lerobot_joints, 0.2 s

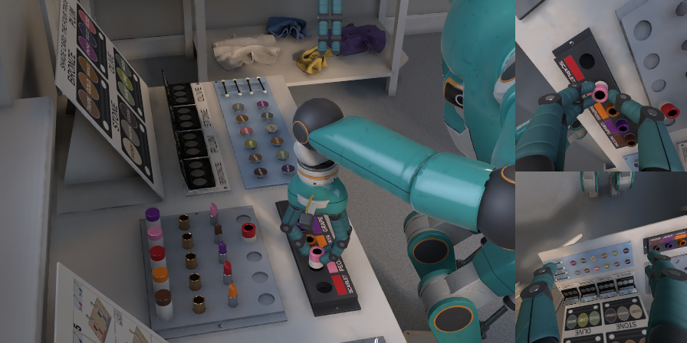R joints 137 55 -65 114 117 -100 4, 385 -49 256, 0 0 -100, 0 100 0, 126, tips 0 -75 146, 12 74 147, -12 74 147. L joints 78 94 -48 125 -87 86 34, 417 318 49, -4 2 -100, 94 -33 -4, 15, tips 0 17 145, 12 -16 146, -12 -14 147. Torso joints 318. Camera 518 1133 816, -1 -80 -60, -100 1 0
{"right_j1.pos": 136.9, "right_j2.pos": 55.1, "right_j3.pos": -65.3, "right_j4.pos": 114.4, "right_j5.pos": 117.3, "right_j6.pos": -99.9, "right_j7.pos": 4.4, "right_grip.pos": 100, "right_thumb_x.pos": 0.0, "right_thumb_y.pos": -74.9, "right_thumb_z.pos": 145.6, "right_index_x.pos": 11.5, "right_index_y.pos": 73.6, "right_index_z.pos": 146.7, "right_middle_x.pos": -11.5, "right_middle_y.pos": 73.6, "right_middle_z.pos": 146.7, "left_j1.pos": 78.5, "left_j2.pos": 94.2, "left_j3.pos": -48.0, "left_j4.pos": 125.0, "left_j5.pos": -86.7, "left_j6.pos": 85.7, "left_j7.pos": 33.7, "left_grip.pos": 12, "left_thumb_x.pos": 0.0, "left_thumb_y.pos": 17.1, "left_thumb_z.pos": 145.3, "left_index_x.pos": 11.5, "left_index_y.pos": -16.0, "left_index_z.pos": 146.0, "left_middle_x.pos": -11.5, "left_middle_y.pos": -14.5, "left_middle_z.pos": 146.8, "t1.pos": 317.8}

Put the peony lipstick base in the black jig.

{"right_j1.pos": 136.9, "right_j2.pos": 55.1, "right_j3.pos": -65.3, "right_j4.pos": 114.4, "right_j5.pos": 117.3, "right_j6.pos": -99.9, "right_j7.pos": 4.4, "right_grip.pos": 100, "right_thumb_x.pos": 0.0, "right_thumb_y.pos": -74.9, "right_thumb_z.pos": 145.6, "right_index_x.pos": 11.5, "right_index_y.pos": 73.6, "right_index_z.pos": 146.8, "right_middle_x.pos": -11.5, "right_middle_y.pos": 73.6, "right_middle_z.pos": 146.8, "left_j1.pos": 78.3, "left_j2.pos": 93.9, "left_j3.pos": -48.2, "left_j4.pos": 125.0, "left_j5.pos": -87.1, "left_j6.pos": 85.5, "left_j7.pos": 33.9, "left_grip.pos": 0, "left_thumb_x.pos": 0.0, "left_thumb_y.pos": 10.2, "left_thumb_z.pos": 143.1, "left_index_x.pos": 11.5, "left_index_y.pos": -11.8, "left_index_z.pos": 144.8, "left_middle_x.pos": -11.5, "left_middle_y.pos": -8.6, "left_middle_z.pos": 144.8, "t1.pos": 317.8}
